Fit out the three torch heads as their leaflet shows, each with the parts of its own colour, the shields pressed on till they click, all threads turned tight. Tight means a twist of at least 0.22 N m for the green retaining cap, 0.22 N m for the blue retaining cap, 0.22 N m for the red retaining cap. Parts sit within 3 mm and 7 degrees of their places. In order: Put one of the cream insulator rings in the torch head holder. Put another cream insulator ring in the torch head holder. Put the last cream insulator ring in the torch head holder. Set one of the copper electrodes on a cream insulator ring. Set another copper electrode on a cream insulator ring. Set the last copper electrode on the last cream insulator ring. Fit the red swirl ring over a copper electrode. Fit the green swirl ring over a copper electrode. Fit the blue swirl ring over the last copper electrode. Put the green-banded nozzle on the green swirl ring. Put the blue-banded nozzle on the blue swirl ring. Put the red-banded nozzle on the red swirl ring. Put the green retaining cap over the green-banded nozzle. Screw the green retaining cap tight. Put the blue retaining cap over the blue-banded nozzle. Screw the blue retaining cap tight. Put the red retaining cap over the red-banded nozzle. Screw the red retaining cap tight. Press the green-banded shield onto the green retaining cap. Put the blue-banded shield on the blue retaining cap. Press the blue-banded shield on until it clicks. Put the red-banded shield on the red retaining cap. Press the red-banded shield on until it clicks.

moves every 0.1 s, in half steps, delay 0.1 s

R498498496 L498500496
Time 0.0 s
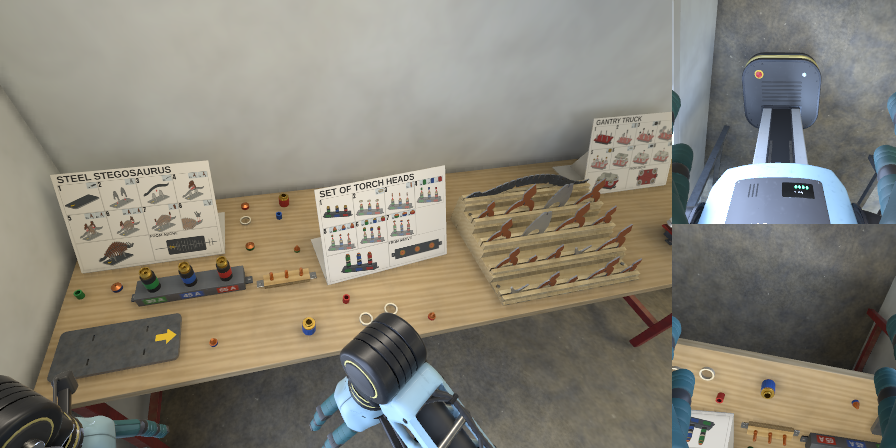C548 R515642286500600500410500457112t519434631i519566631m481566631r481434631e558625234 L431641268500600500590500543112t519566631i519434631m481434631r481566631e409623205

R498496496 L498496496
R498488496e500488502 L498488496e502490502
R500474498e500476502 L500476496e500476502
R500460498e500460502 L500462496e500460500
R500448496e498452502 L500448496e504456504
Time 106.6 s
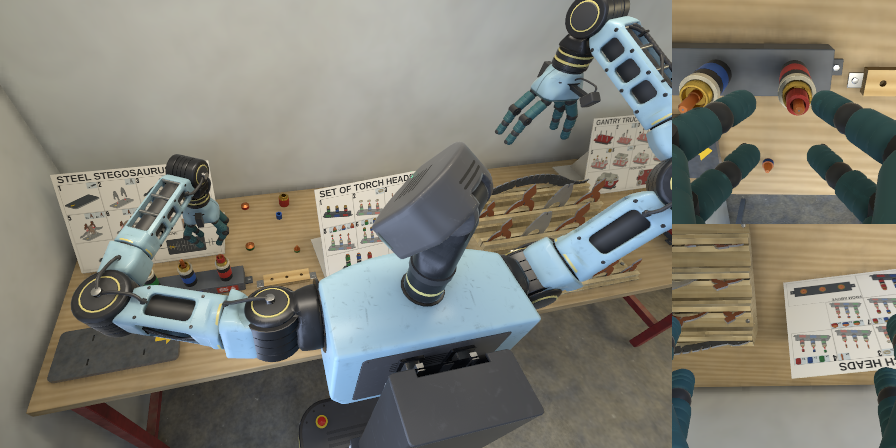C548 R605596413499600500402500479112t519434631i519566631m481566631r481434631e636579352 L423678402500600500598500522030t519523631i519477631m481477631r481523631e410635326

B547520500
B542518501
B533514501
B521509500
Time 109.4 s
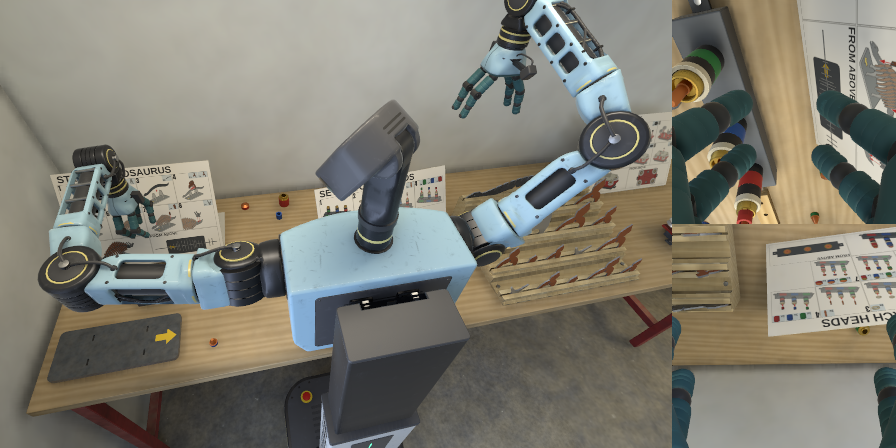C548 R590596434500600500402500479112t519434631i519566631m481566631r481434631e619579374 L375680407510600501489500599035t519526631i519475631m481475631r481526631e394633335

L439506466503394493500
L440506468504394495500
L440506468505394497500
L442508467505394497500
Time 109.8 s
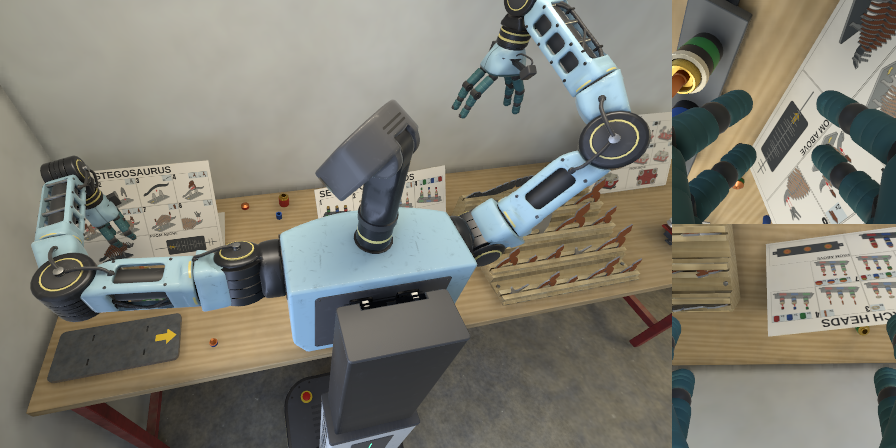C548 R590596434500600500402500479112t519434631i519566631m481566631r481434631e619579375 L364681402510599510430500572035t519526631i519475631m481475631r481526631e395631330

L442510467505394497500
L442510467506394498500e504496473
L443512469506394501500e505500475
L443514469506392501500
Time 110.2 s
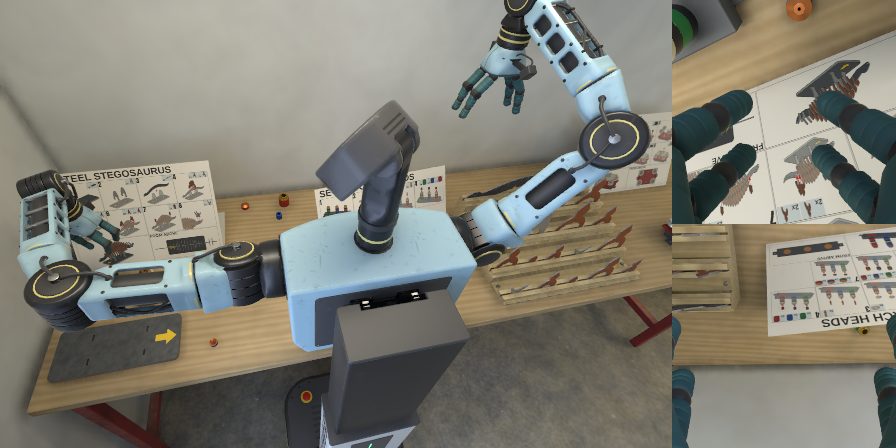C548 R590596434500600500402500479112t519434631i519566631m481566631r481434631e619579375 L354683397504598517402501522035t519526631i519475631m481475631r481526631e396630325

L441518470507392503500
L441522470507394503500
L441526470506394506500
L441530470506394506500
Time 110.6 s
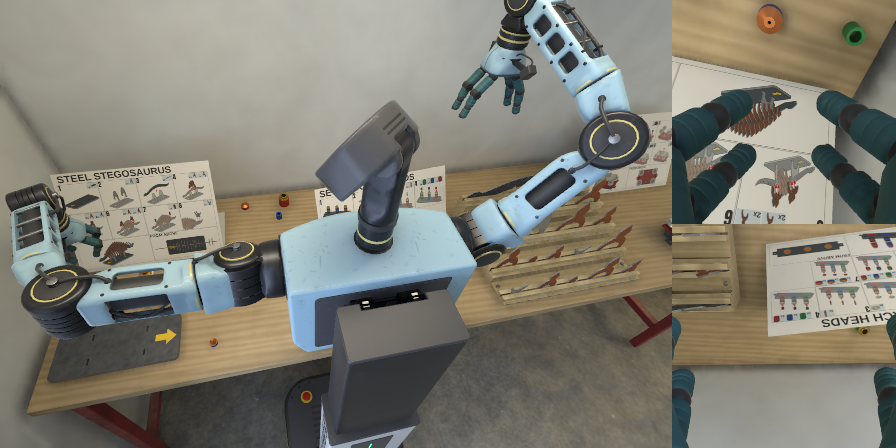C548 R590596434500600500402500479112t519434631i519566631m481566631r481434631e619579375 L341687391490598519414500449035t519526631i519475631m481475631r481526631e396630322

L442538471504394507500
L443546473504394507500
L447560475503394508500
L452570479501396509500
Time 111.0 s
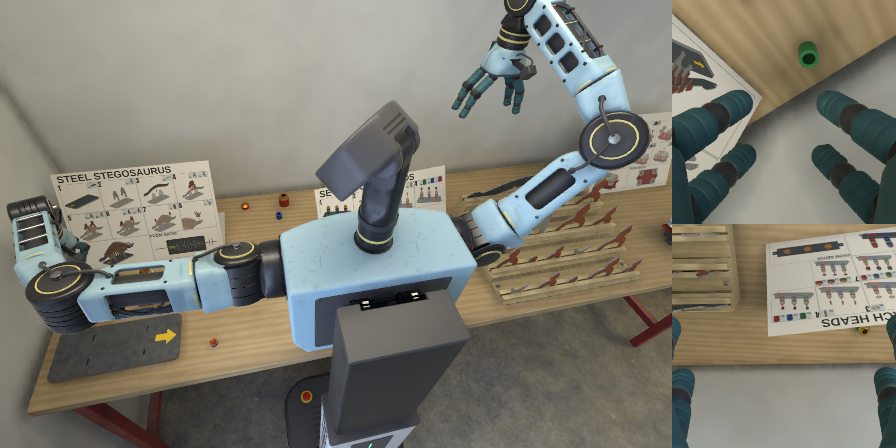C548 R590596434500600500402500479112t519434631i519566631m481566631r481434631e619579375 L331694387478597511455500410035t519526631i519475631m481475631r481526631e396631325

L464574483500408507500
L476568490500426507500
L489544495499454506500
hold
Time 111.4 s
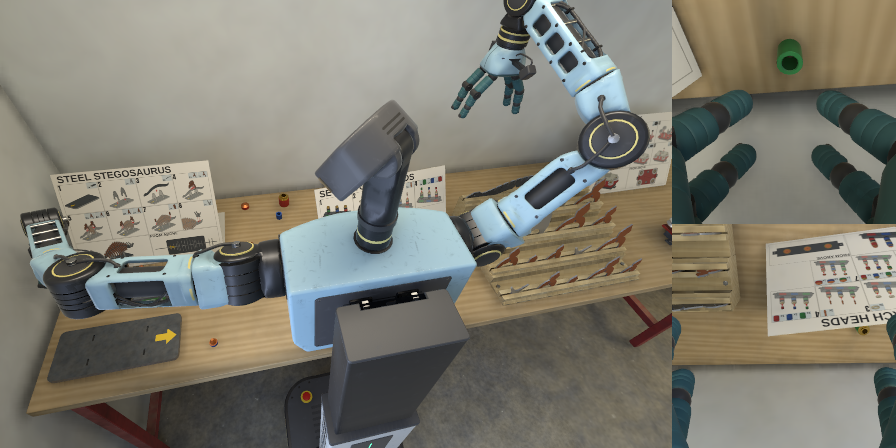C548 R589596435500600500402500479112t519434631i519566631m481566631r481434631e619579375 L323708383472596496516500401035t519526631i519475631m481475631r481526631e394636334

hold
hold
hold
hold
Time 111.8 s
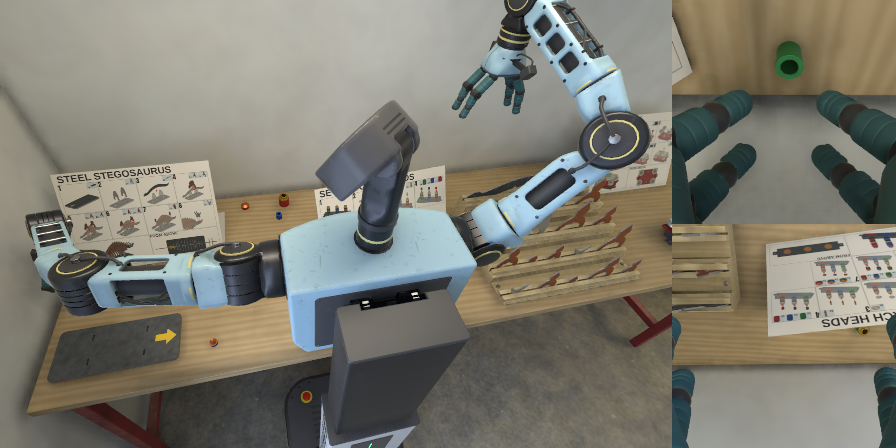C548 R590596434500600500402500479112t519434631i519566631m481566631r481434631e619579374 L323709383471596494521500402035t519526631i519475631m481475631r481526631e394637337

hold
hold
L503498501
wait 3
L498524494
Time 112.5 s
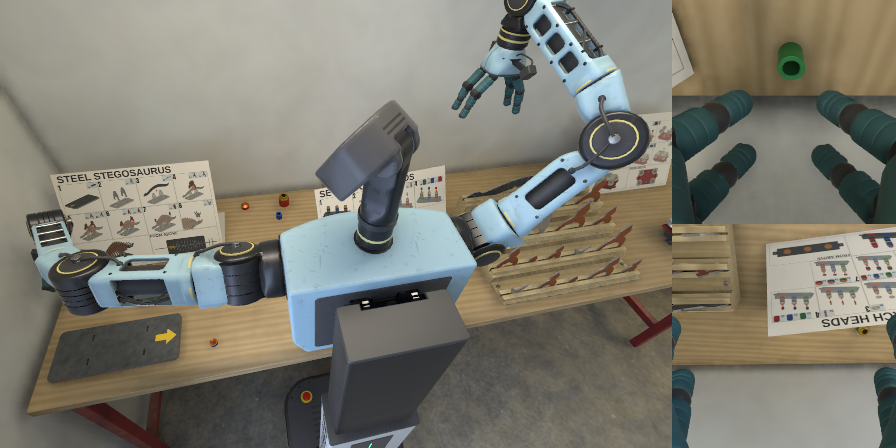C548 R590596434500600500402500479112t519434631i519566631m481566631r481434631e619579375 L323709383471596494521500402035t519526631i519475631m481475631r481526631e394637337

L493550490
L492566488
L494564494
L498542497
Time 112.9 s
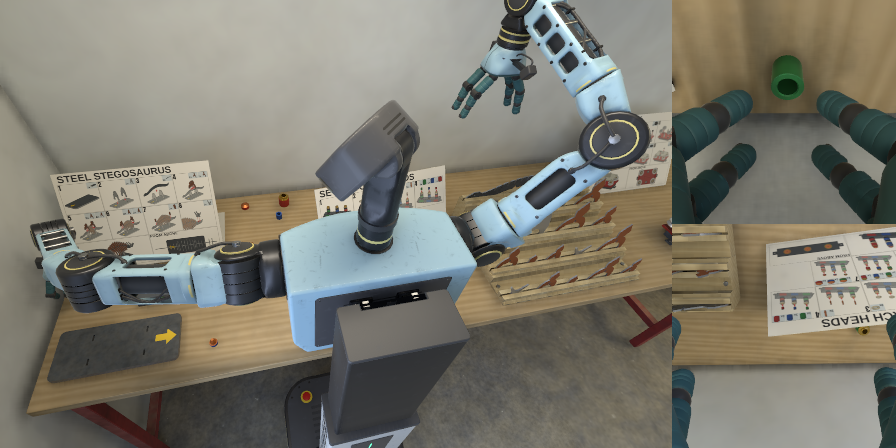C548 R590596434500600500402500479112t519434631i519566631m481566631r481434631e619579375 L322718382471596494521500402035t519526631i519475631m481475631r481526631e394640340

L501520497
hold
hold
hold
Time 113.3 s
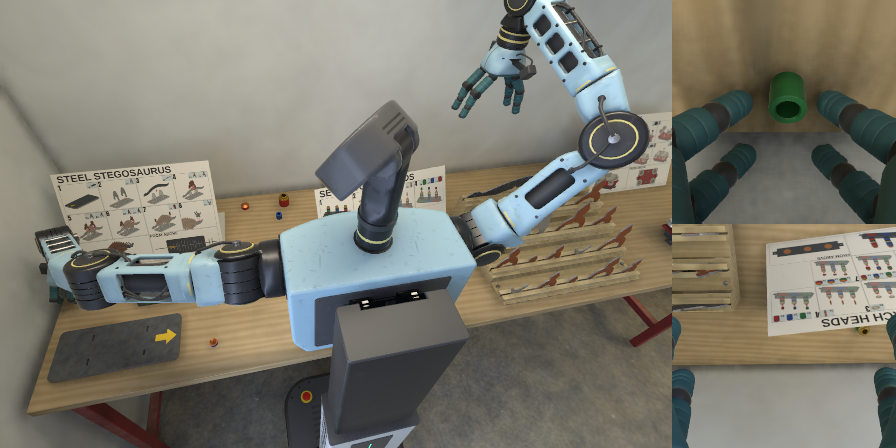C548 R590596434500600500402500479112t519434631i519566631m481566631r481434631e619579374 L321722382471596494521500402035t519526631i519475631m481475631r481526631e395643342

hold
hold
Lt500489500i500511500m500511500r500489500
hold
Lt500499500i500501500m500502500r500498500
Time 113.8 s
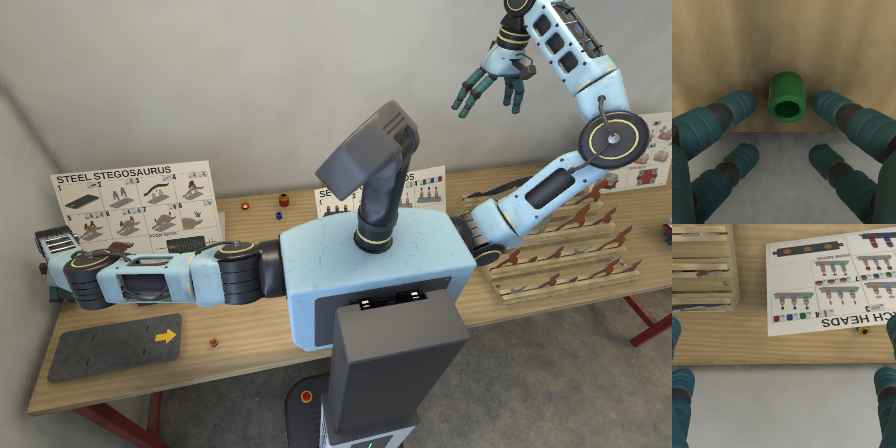C548 R590596434500600500402500479112t519434631i519566631m481566631r481434631e619579375 L321722382471596494521500402031t519523631i519477631m481477631r481524631e395643342

Lt500496499i500507498m500508498r500493498
Lt500492498i500513496m500513496r500488496
Lt500489497i500516495m500516495r500485495
Lm500511496
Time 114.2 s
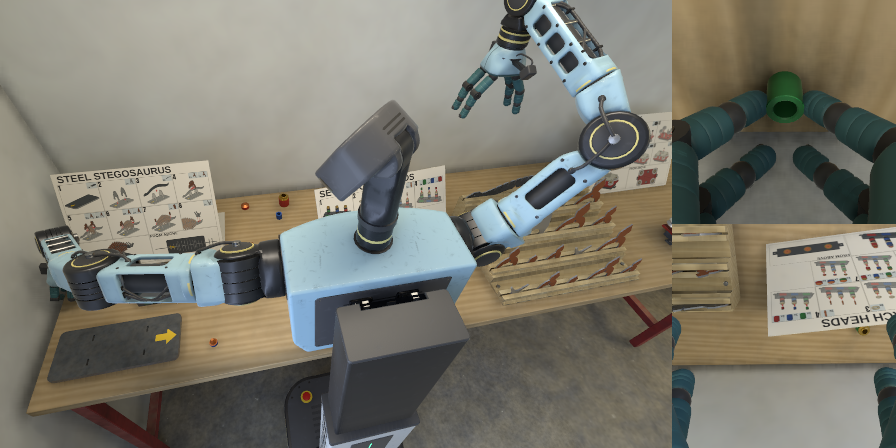C548 R590596434500600500402500479112t519434631i519566631m481566631r481434631e619579375 L321722382471596494521500402016t519516631i519484630m481490629r481511629e395643342

Lt500490497i500514495r500493498
hold
hold
hold
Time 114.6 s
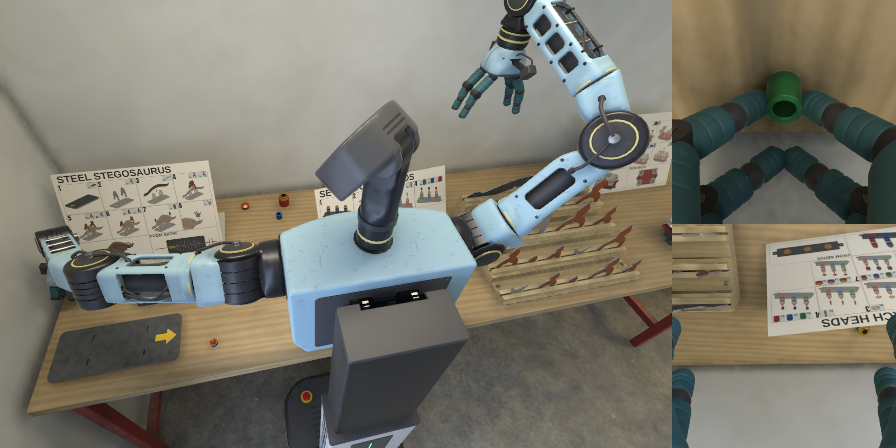C548 R590596434500600500402500479112t519434631i519566631m481566631r481434631e619579375 L321722382471596494521500402015t519516631i519484631m481494628r481507628e395643342

L504468499
L508438502
L513402501
L517384500500502500500
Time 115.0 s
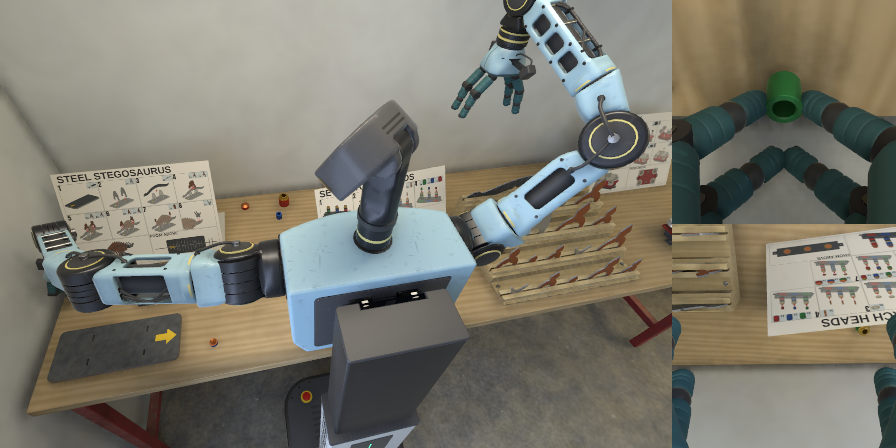C548 R589596434500600500402500479112t519434631i519566631m481566631r481434631e619579375 L322716382471596494521500402015t519515631i519484631m481494628r481506628e394640340

L517380500500516500500
L517392500500536500500
L519416499502564499500
L522438497501588497500e510476443
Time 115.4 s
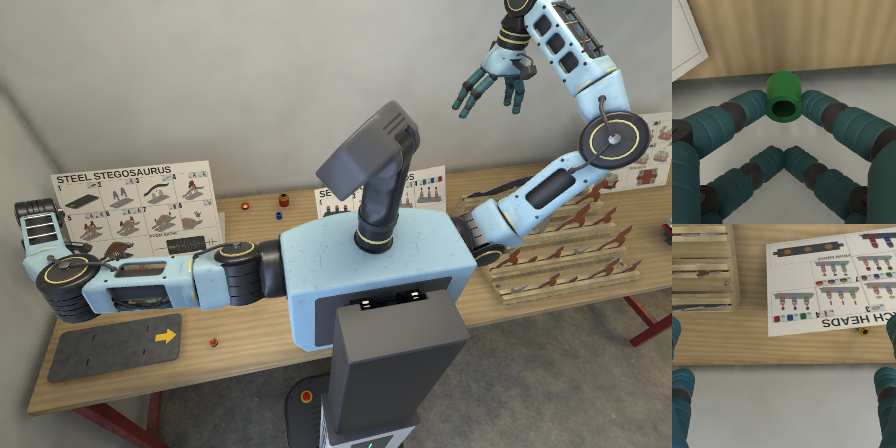C548 R590596434500600500402500479112t519434631i519566631m481566631r481434631e619579375 L325696383470595498507500400015t519515631i519484631m481494628r481506628e395633331

L527456497499604498500e513484443
L529466497500610500500
L531472496500610500500
L531476496500610500500
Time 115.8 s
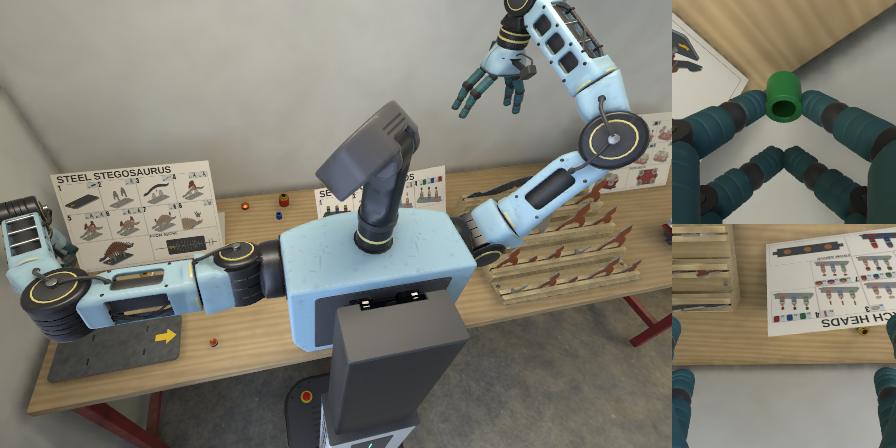C548 R590596434500600500402500479112t519434631i519566631m481566631r481434631e619579375 L329688383475595515448500415015t519515631i519484631m481494628r481506628e397630321

L532480498502610499500
L531482499502610499500
L531484499502608499500
L531484499500608500500
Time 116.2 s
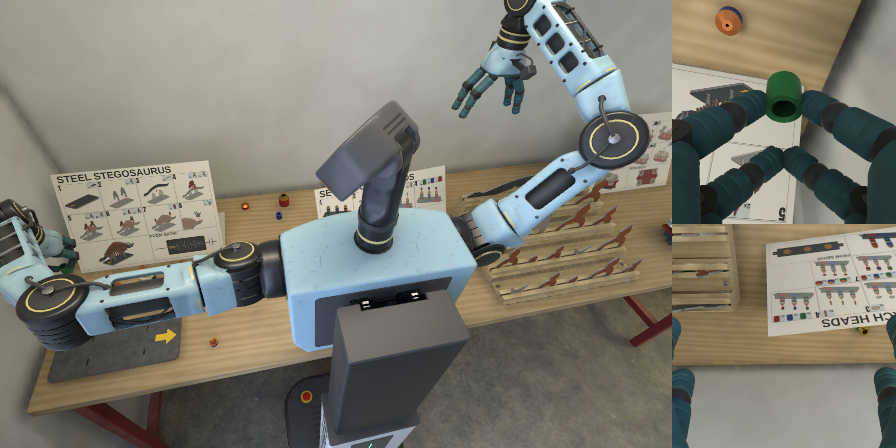C548 R590596434500600500402500479112t519434631i519566631m481566631r481434631e619579375 L334685383488596527409500459015t519515631i519484631m481494628r481506628e398628317

L531486499500610500500
L531488499500610500500
L529490500500610500500
L530490502500610500500
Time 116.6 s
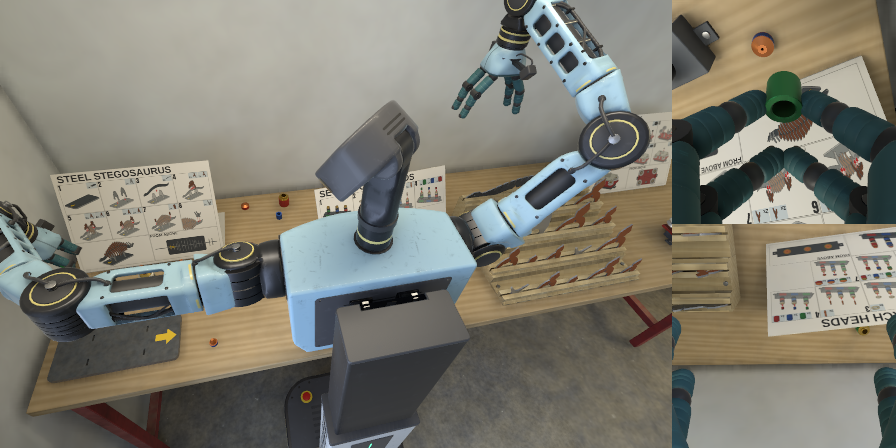C548 R590596434500600500402500479112t519434631i519566631m481566631r481434631e619579375 L340683383510596528406500533015t519515631i519484631m481494628r481506628e397630321

L530490502500608500500
L532490500500608500500
L532492500500608500500
L533492502500610500500
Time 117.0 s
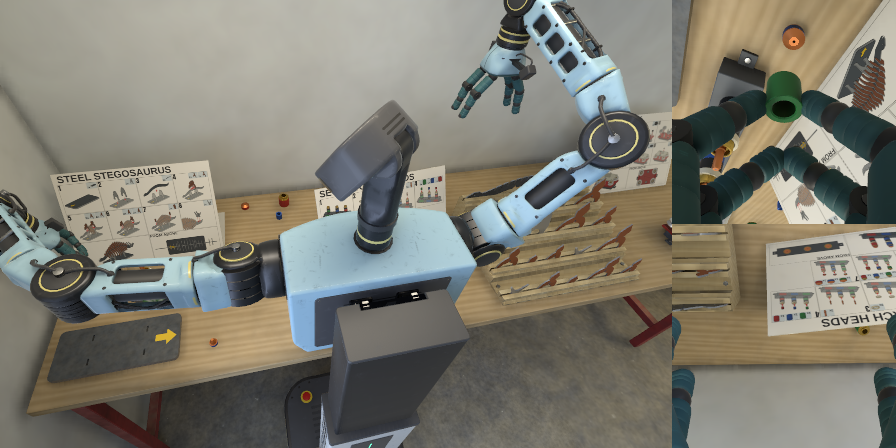C548 R590596434500600500402500479112t519434631i519566631m481566631r481434631e619579375 L345681383525595516447500585015t519515631i519484631m481494628r481506628e395632330

L533492502500610500500
L533494502500610500500
L534494501500608500500
L534494501500608500500
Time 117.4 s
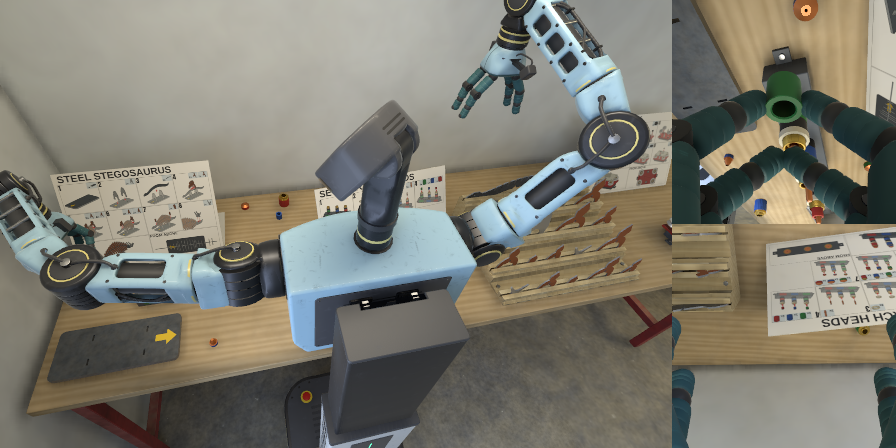C548 R590596434500600500402500479112t519434631i519566631m481566631r481434631e619579375 L351681383529596497512500599015t519515631i519484631m481494628r481506628e394633336

L537494502500608500500
L537494502500608500500
L537494502500608500500
L536494500500608500500
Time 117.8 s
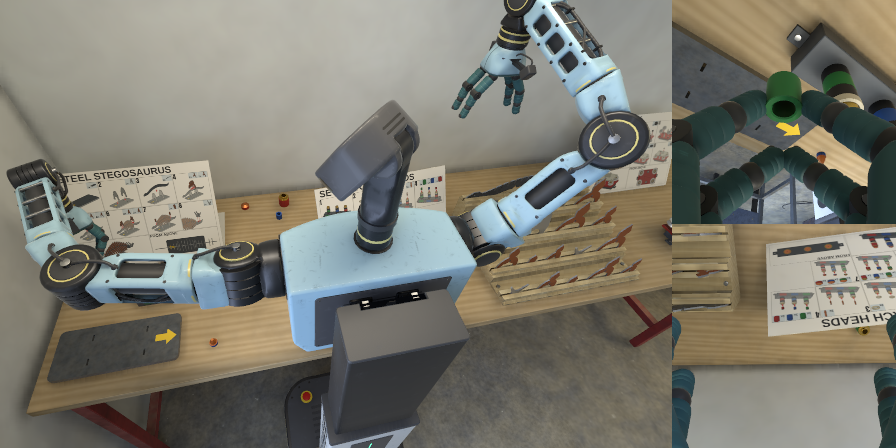C548 R590596434500600500402500479112t519434631i519566631m481566631r481434631e619579375 L357680384520596479572500570015t519515631i519484631m481494628r481506628e394633336

L538494499500608500500
L539496498499608498500
L542496498499608498500
Re501500502 L542496498499608498500e506496462
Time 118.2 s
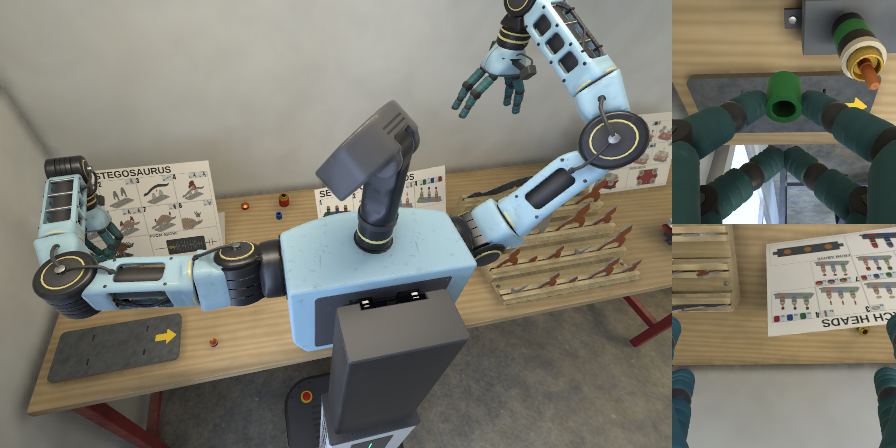C548 R590596434500600500402500479112t519434631i519566631m481566631r481434631e619579375 L363679384502596471600501509015t519515631i519484631m481494628r481506628e394632331

L544498497499608498500
L545500499501608497500
L548506496499606498500
L548510496499602498500
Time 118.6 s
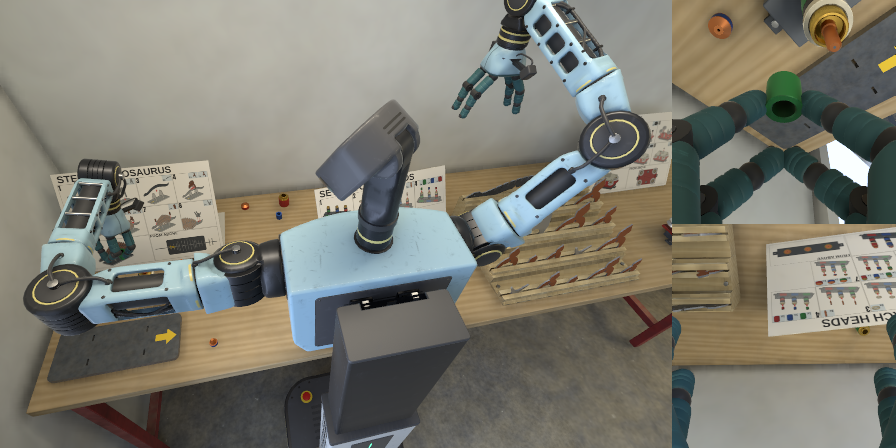C548 R590596434500600500402500479112t519434631i519566631m481566631r481434631e619579375 L370679384483595476583501445015t519515631i519484631m481494628r481506628e396631324

L538522496499582498500
L524532496501556497500
L511526498502530499500
L504514499
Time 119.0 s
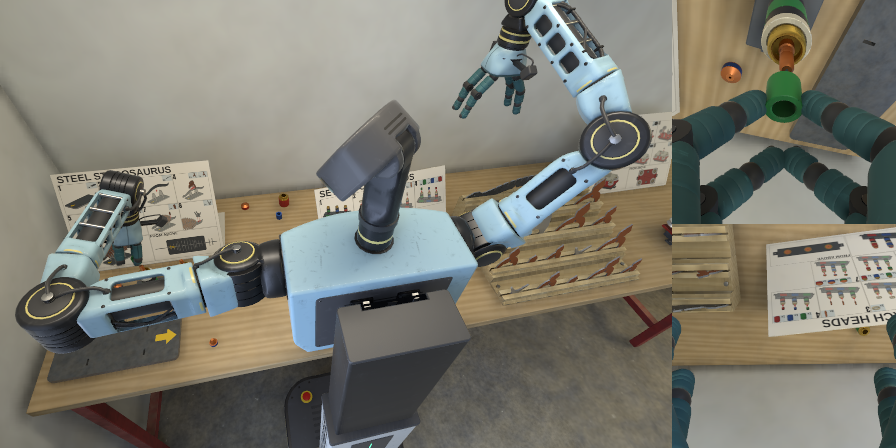C548 R590596434500600500402500479112t519434631i519566631m481566631r481434631e619579375 L376684384474595486549500413015t519515631i519484631m481494628r481506628e399629316

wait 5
L501498497
Li500515494
hold
L502498496
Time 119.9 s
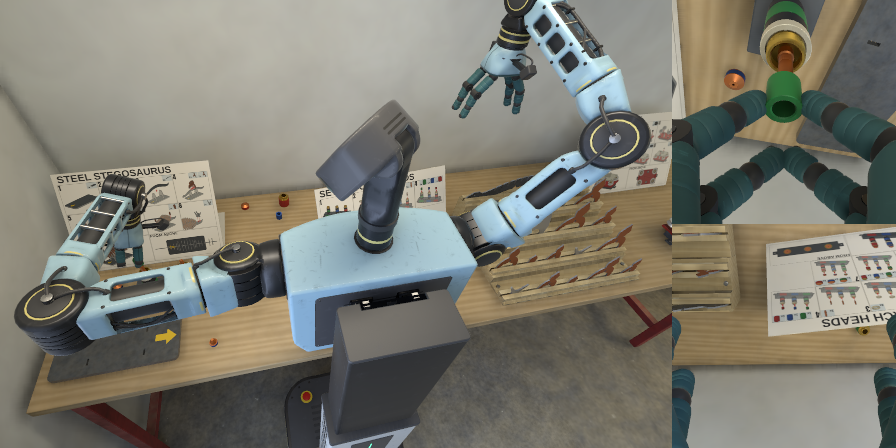C548 R590596434500600500402500479112t519434631i519566631m481566631r481434631e619579375 L376685384474596487546501411015t519515631i519484631m481494628r481506628e399629315

hold
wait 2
L502502499
L504504499
L504508499
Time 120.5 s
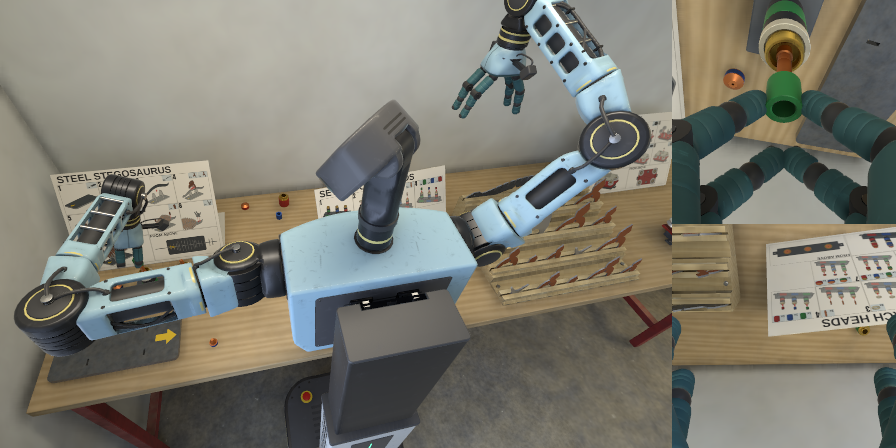C548 R590596434500600500402500479112t519434631i519566631m481566631r481434631e619579375 L376685384474596487546501411015t519515631i519484631m481494628r481506628e399629315

L504510499
L503516498
L503520498
L501520497
